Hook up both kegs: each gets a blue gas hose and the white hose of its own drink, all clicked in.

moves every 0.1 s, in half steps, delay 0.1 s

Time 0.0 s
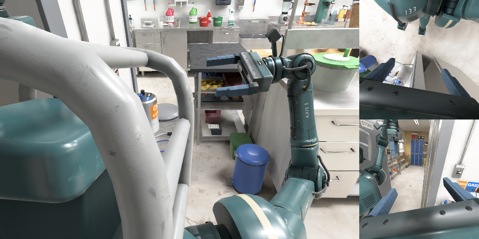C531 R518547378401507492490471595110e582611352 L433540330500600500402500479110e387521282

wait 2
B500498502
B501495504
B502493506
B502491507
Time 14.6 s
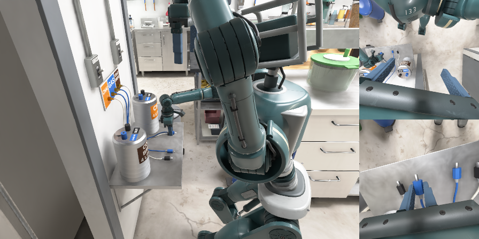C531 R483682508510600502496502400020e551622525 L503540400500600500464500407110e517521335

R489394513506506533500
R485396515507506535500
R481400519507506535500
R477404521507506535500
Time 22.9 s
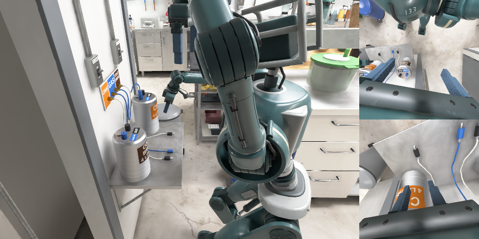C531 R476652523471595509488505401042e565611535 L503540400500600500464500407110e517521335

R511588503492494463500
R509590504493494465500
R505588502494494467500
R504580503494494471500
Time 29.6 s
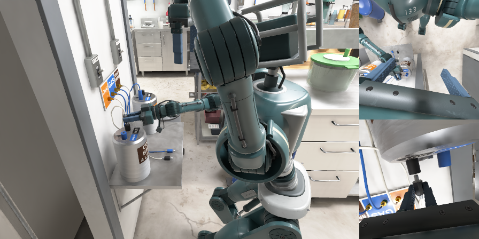C531 R435622453402514489511500401020e540633510 L503540400500600500464500407110e517521335

R500510500
R500510500
hold
hold
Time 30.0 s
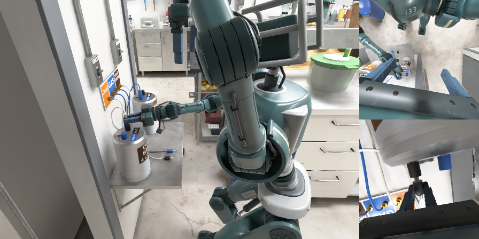C531 R435623453402513489511500401020e541634510 L503540400500600500464500407110e517521335

hold
R497516499501500497500e499496503
R497526499502500495500
R497536499500500491500
R496548500501500488500
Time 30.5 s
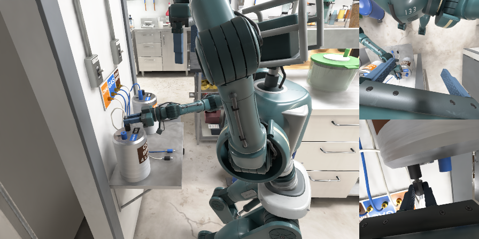C531 R435624453402514489511501401020e541633510 L503540400500600500464500407110e517521334

R496556500500500487500
R496566500501500484500
R496568500
R495564498501500484500
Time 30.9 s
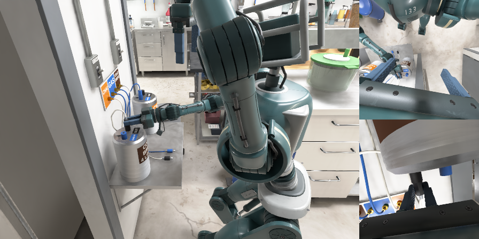C531 R435626453402514489512501401020e541634510 L504540399500600500464500407110e517521334

hold
R496560500
R496544500500500487500
R497524499500500491500
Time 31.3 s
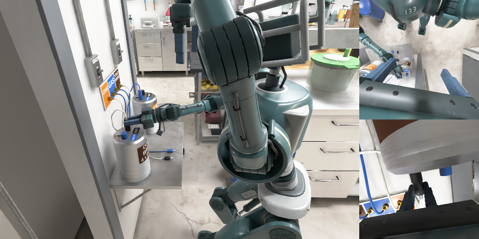C531 R435626453402514489512501401020e541635510 L504540399500600500464500407110e517521334

R497506499498500496500
R499490498497500499500
R499486498498500501500
hold
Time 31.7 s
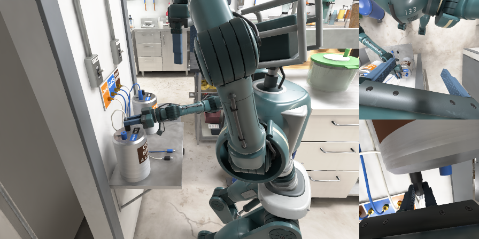C531 R435626453402515489511500401020e542635510 L503541400500600500464500407110e517521335

R499492498501500502500e495490503
R499496498
R499498498500500500500
hold
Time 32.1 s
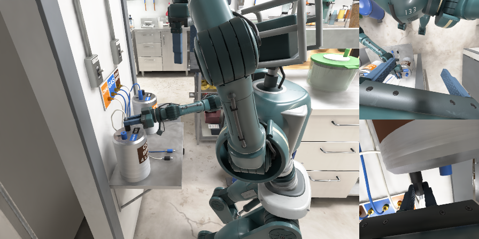C531 R435626453402515489511500401020e541634511 L503540400500600500464500407110e517521335

hold
R499498498500500500522
hold
hold
hold
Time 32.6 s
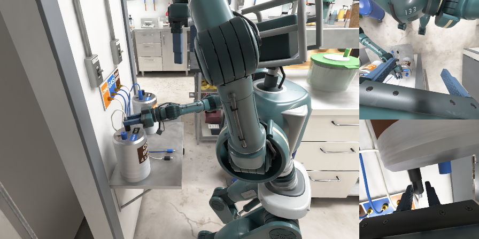C531 R435625452402515489511500401034e541633510 L503540400500600500464500407110e517521335

R501504502
R505502502500500496500
R515502503500502491500
R529502503500502482500
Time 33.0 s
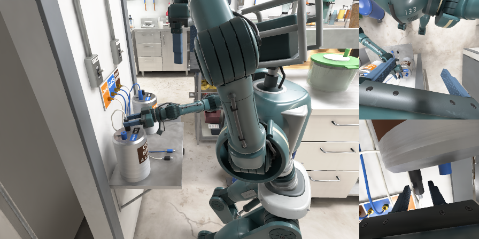C531 R435626453402516489511500401042e541633511 L503540400500600500464500407110e517521335

R541502506500502475500
R549504508500504469500
R556508509500504466500
R558508512499504464500
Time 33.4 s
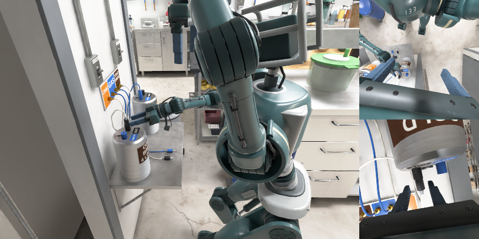C531 R443626454406533491509498400042e541629515 L503540400500600500464500407110e517521335

R557510513499504464500
R556514516499504464500e500470518
R555518519499504464500
R552522522501504463500
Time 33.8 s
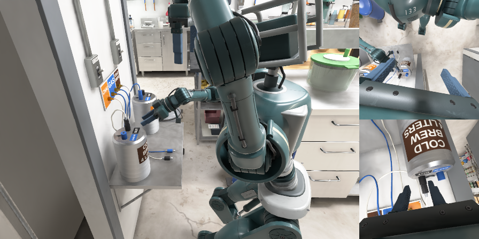C531 R456628457418556493505496400042e542623519 L503540400500600500464500407110e517521335

R548526523501504463500
R544530524499504464500
R543536530499504464500
R539542532499504464500
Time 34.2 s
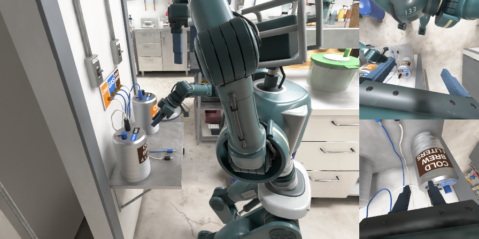C531 R467634462436576496501496400042e543619522 L503540400500600500464500407110e517521335

R534546532499504464500
R531552534499504464500
R528556533499504464500
R524560533499504464500
